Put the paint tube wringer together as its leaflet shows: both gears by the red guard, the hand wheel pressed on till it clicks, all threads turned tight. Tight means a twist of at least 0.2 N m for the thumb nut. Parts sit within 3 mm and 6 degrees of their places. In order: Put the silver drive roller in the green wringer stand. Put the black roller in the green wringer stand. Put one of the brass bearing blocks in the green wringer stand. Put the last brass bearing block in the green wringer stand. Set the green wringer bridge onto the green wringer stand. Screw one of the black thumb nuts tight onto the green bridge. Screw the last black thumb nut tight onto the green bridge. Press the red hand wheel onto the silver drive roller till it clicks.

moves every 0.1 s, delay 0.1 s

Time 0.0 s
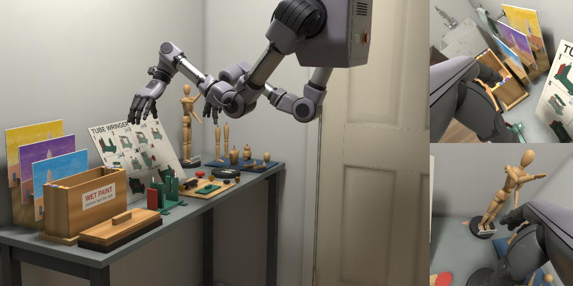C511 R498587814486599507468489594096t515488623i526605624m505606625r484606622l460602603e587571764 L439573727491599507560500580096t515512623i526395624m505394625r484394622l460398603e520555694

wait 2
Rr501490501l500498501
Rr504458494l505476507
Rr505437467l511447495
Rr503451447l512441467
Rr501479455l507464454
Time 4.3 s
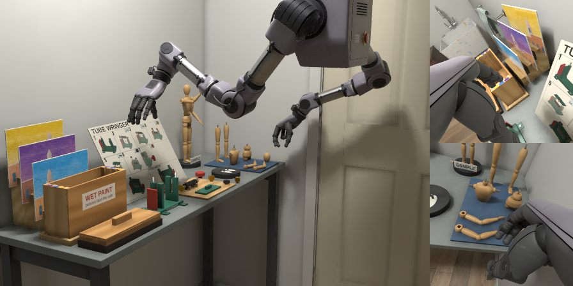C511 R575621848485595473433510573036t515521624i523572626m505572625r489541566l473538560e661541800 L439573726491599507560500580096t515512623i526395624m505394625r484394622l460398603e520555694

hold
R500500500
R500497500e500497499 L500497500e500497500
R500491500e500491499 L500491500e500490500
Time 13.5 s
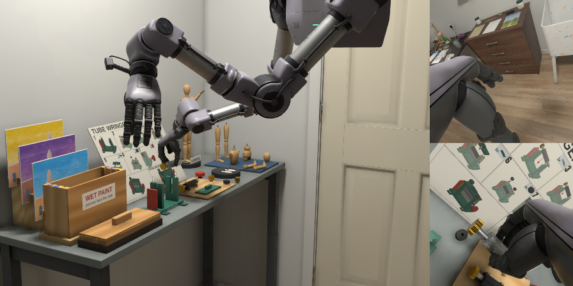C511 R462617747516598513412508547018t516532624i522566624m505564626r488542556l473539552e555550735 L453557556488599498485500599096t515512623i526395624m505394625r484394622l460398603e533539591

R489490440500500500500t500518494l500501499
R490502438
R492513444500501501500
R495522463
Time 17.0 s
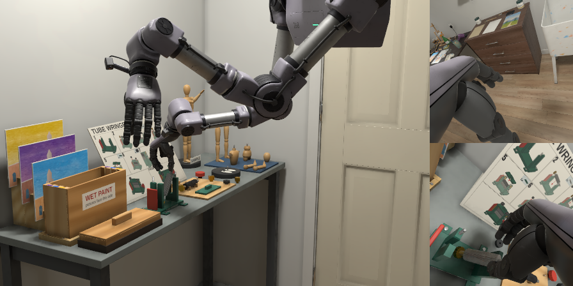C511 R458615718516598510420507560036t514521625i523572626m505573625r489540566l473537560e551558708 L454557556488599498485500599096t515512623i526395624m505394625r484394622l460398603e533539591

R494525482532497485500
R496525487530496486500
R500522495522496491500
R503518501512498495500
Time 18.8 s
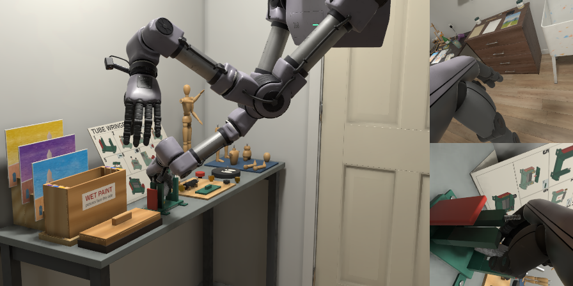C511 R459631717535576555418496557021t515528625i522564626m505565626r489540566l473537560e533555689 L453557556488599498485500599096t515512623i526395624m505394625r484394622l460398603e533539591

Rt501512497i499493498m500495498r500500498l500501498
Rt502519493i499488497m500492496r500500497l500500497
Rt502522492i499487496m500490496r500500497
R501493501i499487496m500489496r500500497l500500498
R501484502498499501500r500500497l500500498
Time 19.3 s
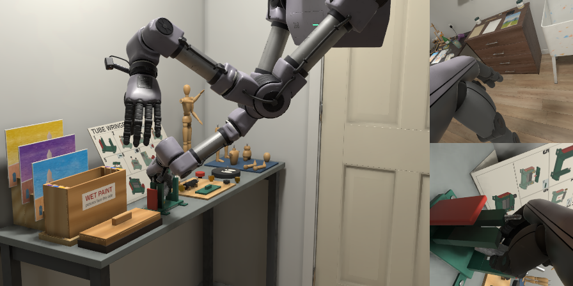C511 R459631717535576555418496557018t515530624i522564626m505564625r489540563l473537557e533555689 L453557556488599498485500599096t515512623i526395624m505394625r484394622l460398603e533539591

R502478504491498503500r500500497l500500498
R503475506484497504500i499487496r500500497l500500498
R504476507479497506500
R503479507478498508500r500501497l500501498
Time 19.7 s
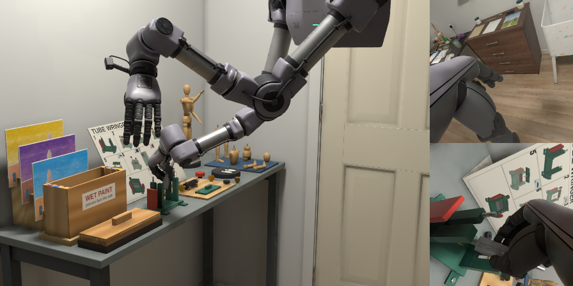C511 R460623718531584546416500555018t515530624i522563626m505563625r489540560l473538555e542558694 L454557556488599498485500599096t515512623i526395624m505394625r484394622l460398603e533539591

R504483508478499510500
R503486508478499511500
R504489508478500512500r500501499l500501498
R503491507478500512500
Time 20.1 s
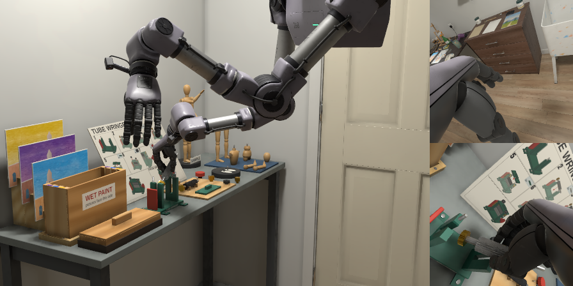C511 R461616720517597517414506551018t515530624i522563626m505563625r488541557l473538553e554558709 L454557556488599498485500599096t515512623i526395624m505394625r484394622l460398603e533539591

R503495506479500512500
R502497504479500512500
R502499502478501512500
R501500500478501511500
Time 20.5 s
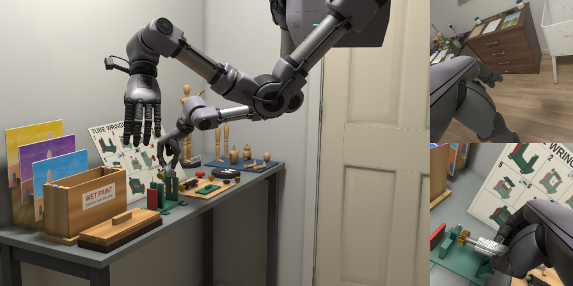C511 R461614721500599487413506549018t515530624i522563626m505563625r488542556l472539551e564554727 L453557556488599498485500599096t515512623i526395624m505394625r484394622l460398603e533539591

R498504496484500509500
R495508492491500506500
R495508492496501502500
R497504496
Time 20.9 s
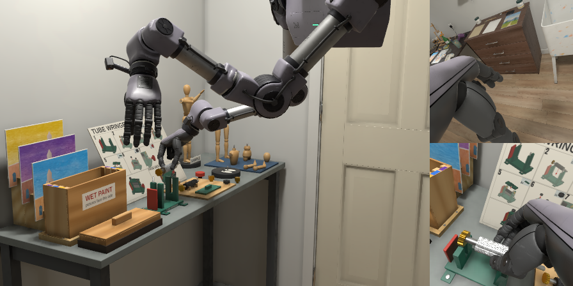C511 R461615719488593465412507548018t514530624i522563626m505563625r488542556l472539551e567550734 L454557556488599498485500599096t515512623i526395624m505394625r484394622l460398603e533539591

R500501501500500500500
R500500501
hold
R499503501499500501500
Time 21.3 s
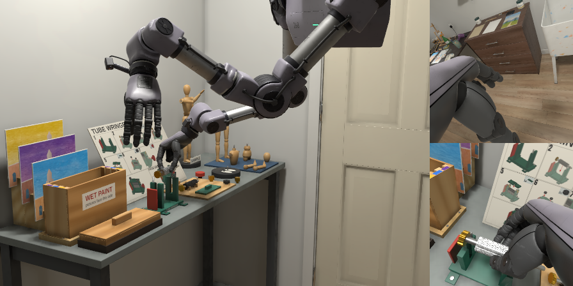C511 R460616717487592463412507548018t514530624i522563626m505563625r488542556l472539551e567551733 L454557556488599498485500599096t515512623i526395624m505394625r484394622l460398603e533539591

R500507502497500501500
R500509502497500501500t504522493m500490495r500501500l500501500
R500509502
R500508500
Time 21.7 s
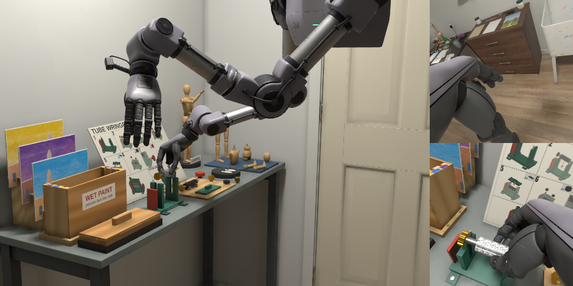C511 R460619718486591461412507547018t515530624i522563626m505563625r488542556l472540551e567551733 L454557556488599498485500599096t515512623i526395624m505394625r484394622l460398603e533539591

R500507500500502501500
hold
R501501500
hold
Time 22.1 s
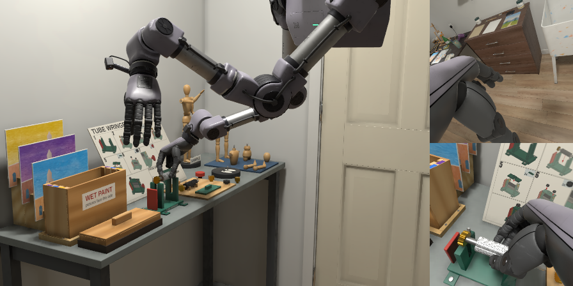C511 R460621718485591461413507549018t515530624i522563626m505563625r488543556l472540551e566552731 L454557556488599498485500599096t515512623i526395624m505394625r484394622l460398603e533539591

hold
Rt502518494i499489496m500491496
Rt501508498i500495499m500496499
Rt500499500i500501500m500501500
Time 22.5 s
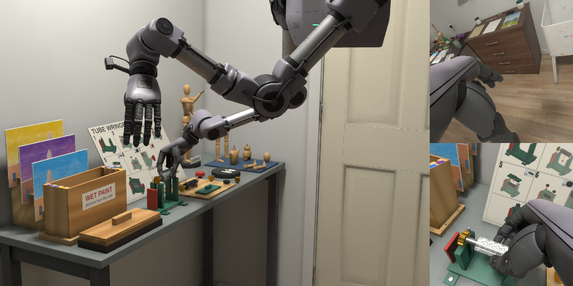C511 R460621718485591461413506549018t515530624i522563626m505563625r488543556l472540551e567552731 L453557556488599498485500599096t515512623i526395624m505394625r484394622l460398603e533539591

hold
R500500500i500501500
Rt500499500m500500499
Rt500498500i500502500m500502500
Rt500494500i501507500m500506500r500499502l500499502
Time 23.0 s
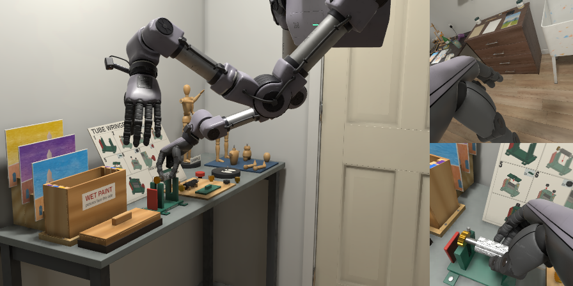C511 R460622718485591461413507549022t515528624i522565626m505565625r488543556l472540551e567552731 L453557556488599498485500599096t515512623i526395624m505394625r484394622l460398603e533539591

Rt500494500m500507500r500499505l500499504
Rm500504500r500497506l501498505
Rr500498506l500498505
Ri500500499r500499505l500499504
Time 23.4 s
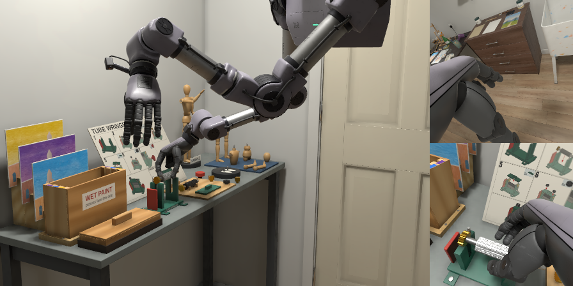C511 R460622718485591461413507549035t515522624i523572626m505572625r488541561l473539555e567552731 L453557556488599498485500599096t515512623i526395624m505394625r484394622l460398603e533539591

R500500500500500499500
R499500498506499496500
R498499496513499493500l500500501
R497499494517499491500
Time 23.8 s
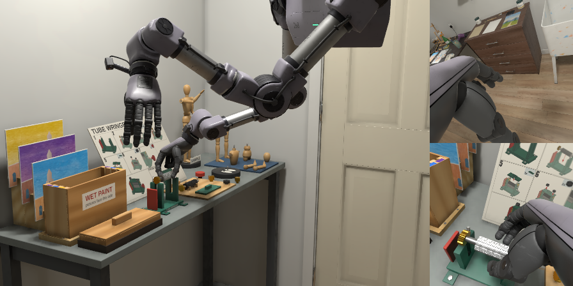C511 R460622718487592464413507549035t515522624i523572625m505572625r489540565l473538559e566552730 L454557556488599498485500599096t515512623i526395624m505394625r484394622l460398603e533539591

R497500495519498490500
R497500495519498489500
R497500495519498489500
R497500494519498489500
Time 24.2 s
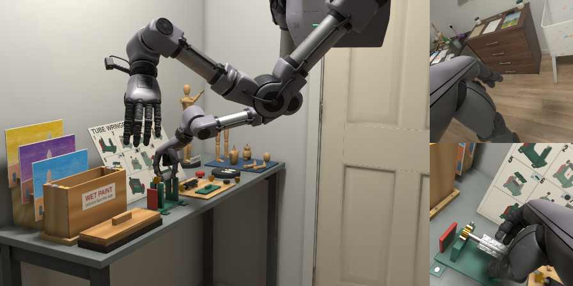C511 R459622717501599488413507549035t515522624i523572625m505572625r489540566l473538560e560556719 L453557556488599498485500599096t515512623i526395624m505394625r484394622l460398603e533539591

R497501495519498490500
R498501496513499493500
hold
hold
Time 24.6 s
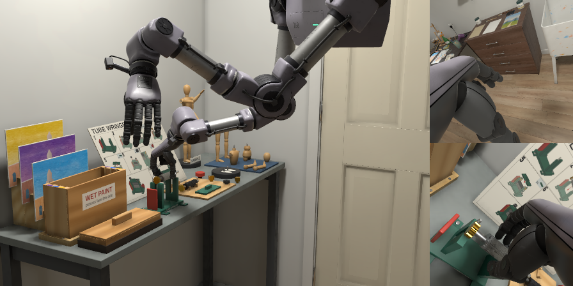C511 R459622716514598512413507548035t515522624i523572625m505572625r489540566l473538560e553559707 L453557556488599498485500599096t515512623i526395624m505394625r484394622l460398603e533539591

hold
Rt500501500m500499500
Rt500505500i500497500m500496500
Ri500496500m500495500
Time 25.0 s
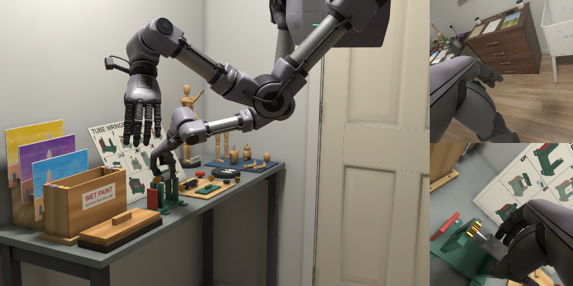C511 R459622716515598513413507548034t515522624i523572625m505571625r489540566l473538560e553559707 L453557556488599498485500599096t515512623i526395624m505394625r484394622l460398603e533539591

Rt500505500m500495500
Rt500504500i500496500m500495500
Rt500504500i500496500m500495500
Rt500504500i500496500m500500499
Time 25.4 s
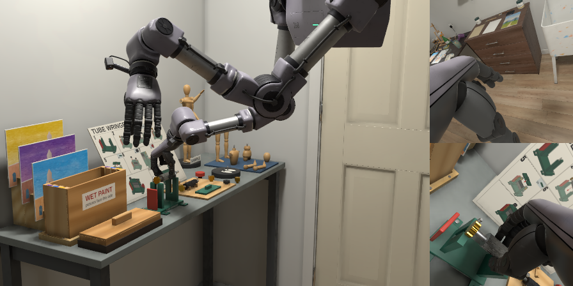C511 R459622716515598513413507548023t515528624i522567625m505566626r489540566l473538560e553559707 L453557556488599498485500599096t515512623i526395624m505394625r484394622l460398603e533539591

Rt500499500i500496501m500501500
Rt501503499i500499500m500497499
Rt501511497i500496498m500492498r500500498l500500498
Rt502519494i499492497m500489497r500500497
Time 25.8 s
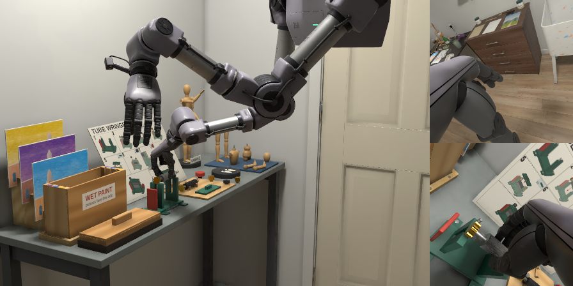C511 R459622716515598513413507548021t515529624i522565626m505565625r489540566l473538559e553559707 L453557556488599498485500599096t515512623i526395624m505394625r484394622l460398603e533539591

Rt502521493i499490497m500489496r500500497l500500497
R500499500r500500497
R500496499r500500497l500500498
R499493499r500500497l500500498
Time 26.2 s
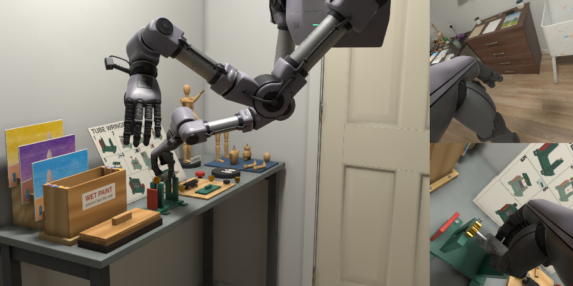C511 R459622716515598513413507548018t515531624i522564625m505564625r489540561l473538556e553559707 L453557556488599498485500599096t515512623i526395624m505394625r484394622l460398603e533539591

R497493495m500489495r500501497l500500498
R494495491
R494500490r500501498l500501498
R497506494
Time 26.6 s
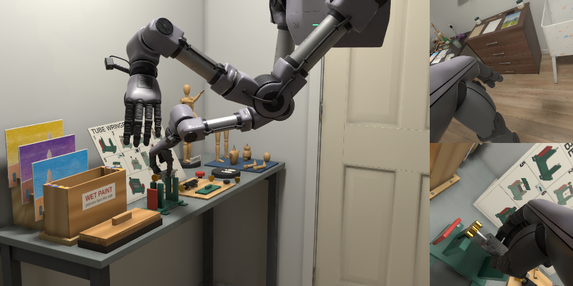C511 R457619713515598513413507548018t515531624i522564625m505564625r488541558l473538554e552559705 L454557556488599498485500599096t515512623i526395624m505394625r484394622l460398603e533539591

R499506498
Rm500489496r500501499l500501498
hold
hold
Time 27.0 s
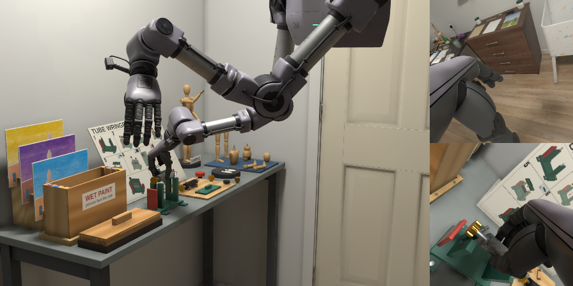C511 R457621712515598513413507548018t515531624i522564625m505564625r488542557l472539552e551559703 L453557556488599498485500599096t515512623i526395624m505394625r484394622l460398603e533539591

hold
hold
hold
R500500501
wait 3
R500503499
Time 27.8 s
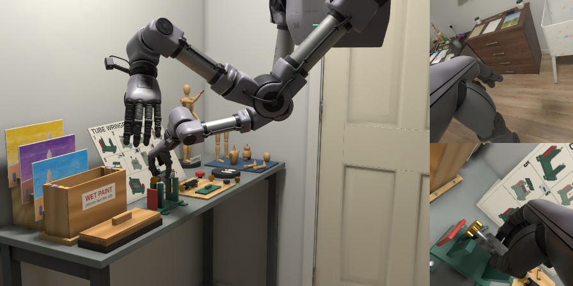C511 R457621713515598513413507548018t515531624i522564625m505564625r488542556l472539551e551559704 L454557556488599498485500599096t515512623i526395624m505394625r484394622l460398603e533539591

R500509498501501500500
R500516498
R500521499
R501525500
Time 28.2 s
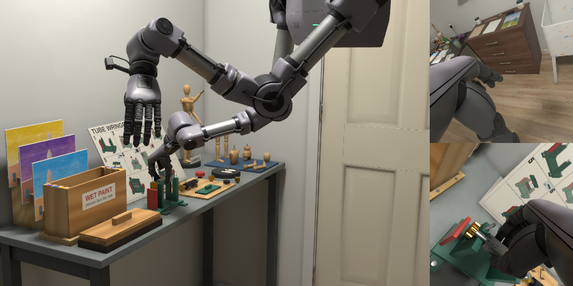C511 R457626712515598514413507549018t515531624i522564625m505564625r488542556l472539551e550559702 L453557556488599498485500599096t515512623i526395624m505394625r484394622l460398603e533539591

R501526499
R500522499
R500517499
R501509500
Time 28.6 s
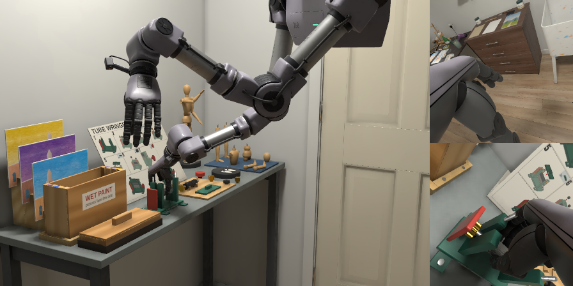C511 R457636712515598514413507549018t515531624i522564625m505564626r488542556l472539551e547559701 L453557556488599498485500599096t515512623i526395624m505394625r484394622l460398603e533539591

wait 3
Rt501510498i500495499m500494498
Rt500499500i500499500m500499500
Ri500501500m500501500
hold
Rt500500499i500501500m500501500
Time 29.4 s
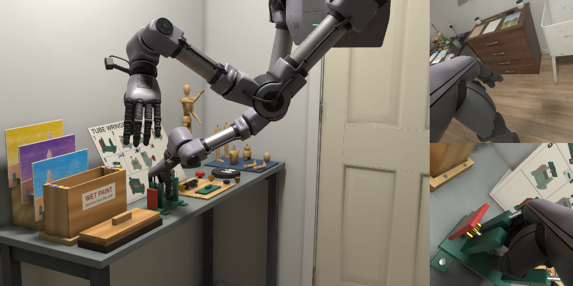C511 R457638712515598514413507549022t514529624i522566625m505566626r488542556l472539551e547559700 L453557556488599498485500599096t515512623i526395624m505394625r484394622l460398603e533539591

Rt500499500i500501500
Rt500495500i500505499m500505499
Rt500492501i501508500m500509499r500499504l500499504
Ri501506500m500507499r500499505l501498505
Ri500502500m500502500r500499505l500499506
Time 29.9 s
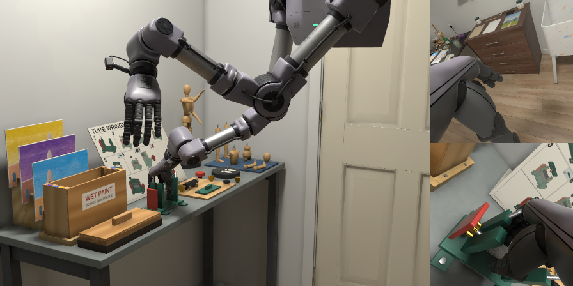C511 R457638712515598514413507549031t514525624i523571625m505571625r488542557l473539552e547559700 L454557556488599498485500599096t515512623i526395624m505394625r484394622l460398603e533539591

Rr500499505l500499504
Rr500499504l500500503
R499492500r500499503
R499476500r500500502l500500501
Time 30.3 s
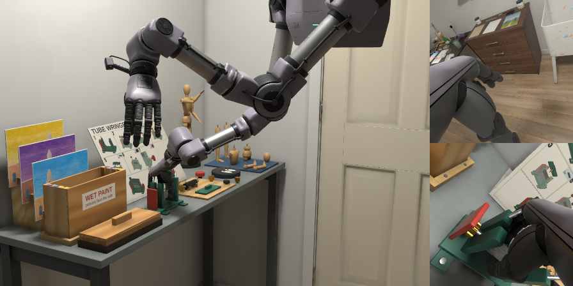C511 R457638712515598514413507549037t514521625i523573625m505573625r489540564l473537558e547559700 L453557556488599498485500599096t515512623i526395624m505394625r484394622l460398603e533539591

R500464500
R501460501
R507458507
R516457517
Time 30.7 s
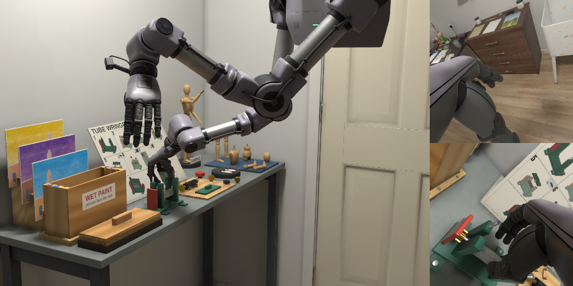C511 R457625712515598513413506549037t514521625i523573625m505573625r489540566l473537559e551559702 L454557556488599498485500599096t515512623i526395624m505394625r484394622l460398603e533539591

R525469531501500501500
R529491544502500502500
R529510551503500503500
R528516553503500504500
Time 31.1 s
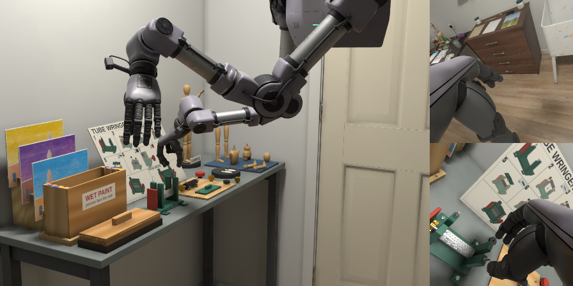C511 R466613724513598515413504549037t514521625i523573625m505573625r489540566l473537559e562557716 L453557556488599498485500599096t515512623i526395624m505394625r484394622l460398603e533539591

R527519552503500504500
R525521553503500504500
R518526551502500503500
R507532548502500503500
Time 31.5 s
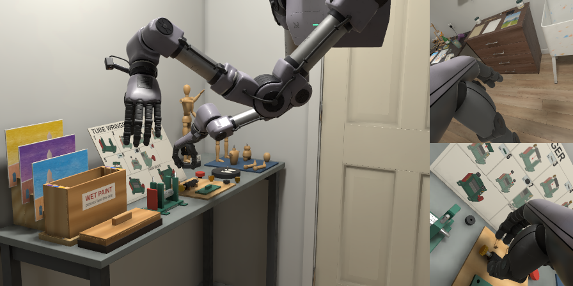C511 R477621746508598519413497549037t514521625i523573625m505573625r489540566l473537559e572549735 L454557556488599498485500599096t515512623i526395624m505394625r484394622l460398603e533539591

R500528536502500503500
R499515517
R500505505
hold
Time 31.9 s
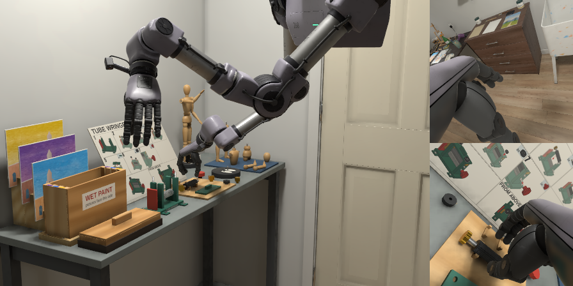C511 R478631761504598521413493549037t514521625i523573625m505573625r489540566l473537559e570547740 L453557556488599498485500599096t515512623i526395624m505394625r484394622l460398603e533539591

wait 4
R500500499
hold
hold
hold
R497513506500499500500
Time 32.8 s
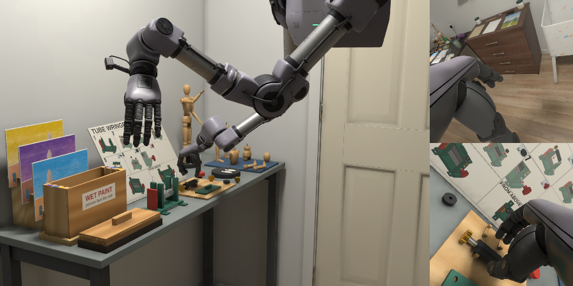C511 R478631761504598521413493549037t514521625i523573625m505573625r489540566l473537559e570547740 L453557556488599498485500599096t515512623i526395624m505394625r484394622l460398603e533539591

R495526511
R495529510
R498524507
R500514503
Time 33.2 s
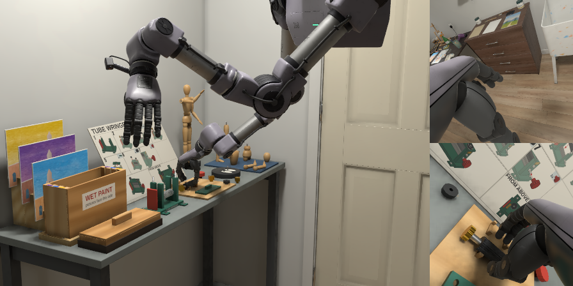C511 R477640764504598521413493548037t514521625i523573625m505573625r489540566l473537559e564549736 L453557556488599498485500599096t515512623i526395624m505394625r484394622l460398603e533539591

R501505501
hold
hold
hold
Rt501503499m500498500
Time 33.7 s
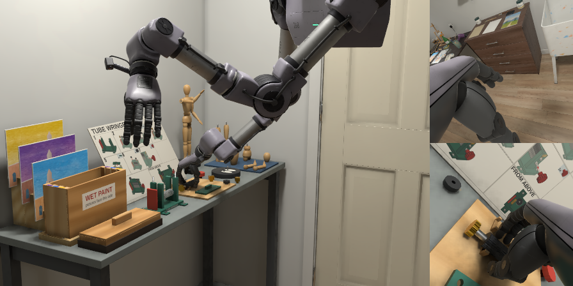C511 R477643765504598521413493548037t514521625i523573625m505573625r489540566l473537559e562550734 L453557556488599498485500599096t515512623i526395624m505394625r484394622l460398603e533539591

Rt501506499i500496500m500495500
Rt500505500m500495500
Ri500496500m500495500
Rt500503500i500496500m500495500
Rt500504500i500496500m500495500
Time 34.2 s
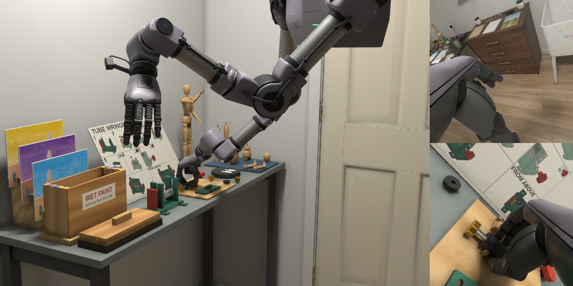C511 R477643765504598521413493548027t515526624i522569625m505568625r489540566l473537559e562550735 L453557556488599498485500599096t515512623i526395624m505394625r484394622l460398603e533539591

Rt500504500i500496500m500495500
Rt500501500i500496500m500500499
Rt500499500i500496500m500501499
Rt500501500i500501500m500499500
Rt501510498i500497499m500494499r500500499l500500499
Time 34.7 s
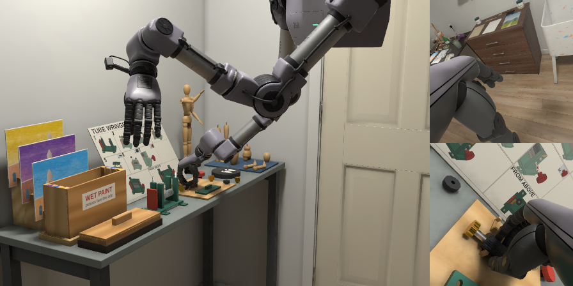C511 R477643765504598521413493548022t515528625i522565626m505566625r489540566l473537559e562550735 L453557556488599498485500599096t515512623i526395624m505394625r484394622l460398603e533539591

Rt502517495i499493498m500491497r500500497l500500498
R500498500t502522493i499489497m500488496l500500497
R500489499t502520493m500488495r500500497
R498477495t501513496i499492498m500491497r500500497l500500498
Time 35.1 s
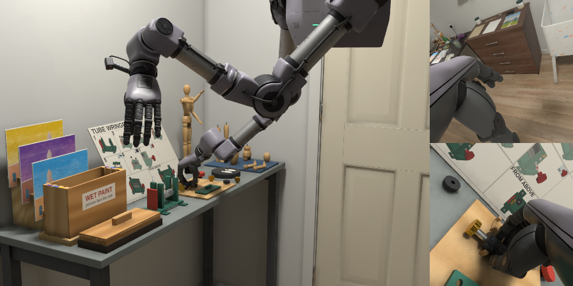C511 R477642765504598521413493548018t515531624i522564625m505564626r489540563l473537557e562550735 L453557556488599498485500599096t515512623i526395624m505394625r484394622l460398603e533539591

R493465482501499501500t501514496l500500498
R488459469501498502500r500500497l500500498
R485457460501499502500t502517495m500491496l500501498
R484459457501499502500t502519494i499491497m500490496r500501497l500501498
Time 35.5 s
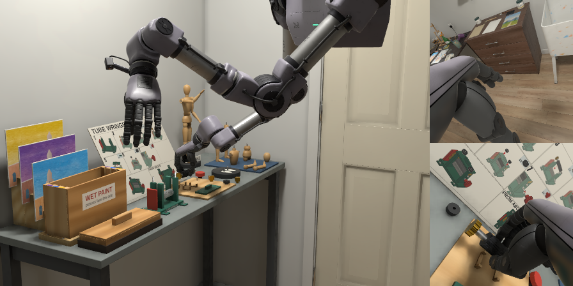C511 R474628756502597522412491547019t515530624i522564625m505564626r489540560l473538554e568548738 L454557556488599498485500599096t515512623i526395624m505394625r484394622l460398603e533539591

R483464454501499502500t502521493i499490497m500489495l500501498
R482471451502499503500r500501498l500501498
R480480447502500504500r500501498
R478489444502501504500l500501499
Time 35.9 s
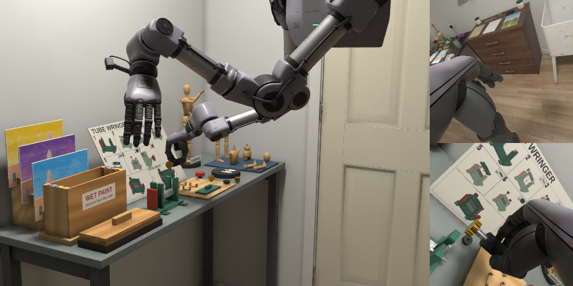C511 R466614737498597525412486546018t515530624i522564625m505563625r488542557l473539552e569552729 L454557556488599498485500599096t515512623i526395624m505394625r484394622l460398603e533539591

R478502444502502504500
R480513448502502504500
R488522464501501503500
R495525484
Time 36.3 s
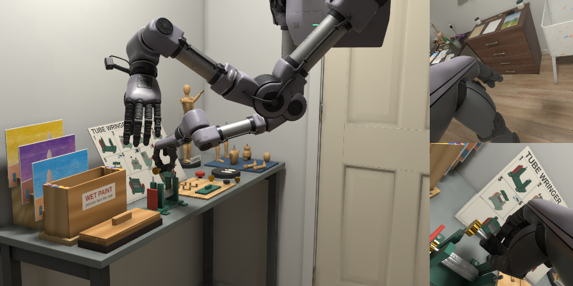C511 R458616714493596528414480547018t515530624i522564625m505563625r488542556l472540551e562559705 L453557556488599498485500599096t515512623i526395624m505394625r484394622l460398603e533539591

R499518497
R499507500
hold
hold
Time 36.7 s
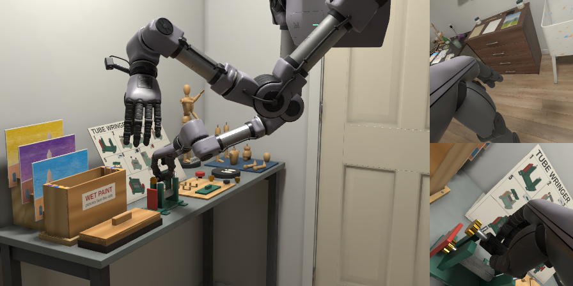C511 R457622712492596528414479547018t515530624i522564625m505563625r488542556l472540551e559559700 L453557556488599498485500599096t515512623i526395624m505394625r484394622l460398603e533539591

R500500500
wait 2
R501504500
R501509500501500500500
R501516500
